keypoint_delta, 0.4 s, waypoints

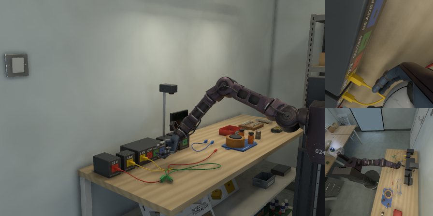R -17 489 1444, -83 5 -55, 5 100 1, 25, tips 12 22 105, 19 56 105, 6 63 105, -8 34 55, -18 33 49. Base. Camera 574, 0 20 98, 100 -1 0

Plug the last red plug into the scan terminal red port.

R530459475501505499501496499t500500500i500500500m499494500r500500500l501500501 B500500500
